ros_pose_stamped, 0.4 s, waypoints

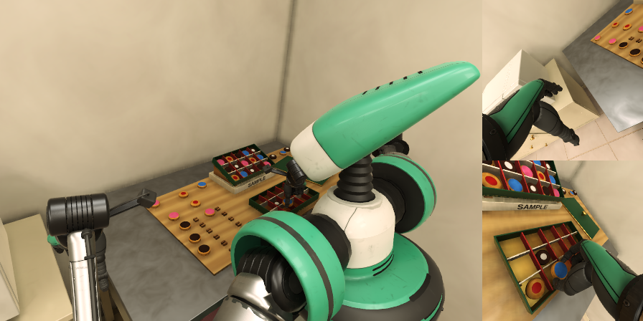R 412 -269 64, 1 0 -100, 56 -83 0, 22, tips 15 21 124, 15 72 125, 7 45 63, -10 43 56, -22 42 50. L 334 428 247, 0 0 -100, -100 0 0, 96, tips 15 12 123, 21 -106 124, 4 -106 125, -13 -107 122, -28 -104 102. Base. Camera -135 485 689, 66 -60 -45, -65 -76 6
right_pose: {position: {x: 0.4119, y: -0.2692, z: 0.0644}, orientation: {x: -0.956, y: -0.292, z: -0.006, w: 0.000}}
right_gripper: {position: 0.0223}
right_thumb: {thumb_x: 0.0149, thumb_y: 0.0214, thumb_z: 0.1243}
right_index: {index_x: 0.0154, index_y: 0.0724, index_z: 0.1250}
right_middle: {middle_x: 0.0066, middle_y: 0.0450, middle_z: 0.0627}
right_ring: {ring_x: -0.0101, ring_y: 0.0433, ring_z: 0.0558}
right_little: {little_x: -0.0218, little_y: 0.0416, little_z: 0.0505}
left_pose: {position: {x: 0.3339, y: 0.4278, z: 0.2473}, orientation: {x: 0.707, y: -0.707, z: 0.000, w: 0.000}}
left_gripper: {position: 0.0960}
left_thumb: {thumb_x: 0.0150, thumb_y: 0.0120, thumb_z: 0.1231}
left_index: {index_x: 0.0211, index_y: -0.1057, index_z: 0.1242}
left_middle: {middle_x: 0.0040, middle_y: -0.1062, middle_z: 0.1253}
left_ring: {ring_x: -0.0125, ring_y: -0.1069, ring_z: 0.1215}
left_little: {little_x: -0.0281, little_y: -0.1044, little_z: 0.1022}
base: {forward: 0.0000, left: 0.0000, turn_left: 0.000}

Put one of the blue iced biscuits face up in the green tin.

right_pose: {position: {x: 0.4100, y: -0.2701, z: 0.0603}, orientation: {x: -0.957, y: -0.289, z: -0.005, w: -0.001}}
right_gripper: {position: 0.0073}
right_thumb: {thumb_x: 0.0161, thumb_y: 0.0297, thumb_z: 0.1227}
right_index: {index_x: 0.0160, index_y: 0.0649, index_z: 0.1236}
right_middle: {middle_x: 0.0066, middle_y: 0.0451, middle_z: 0.0627}
right_ring: {ring_x: -0.0102, ring_y: 0.0436, ring_z: 0.0556}
right_little: {little_x: -0.0214, little_y: 0.0416, little_z: 0.0505}
left_pose: {position: {x: 0.3343, y: 0.4281, z: 0.2468}, orientation: {x: 0.707, y: -0.707, z: 0.000, w: 0.001}}
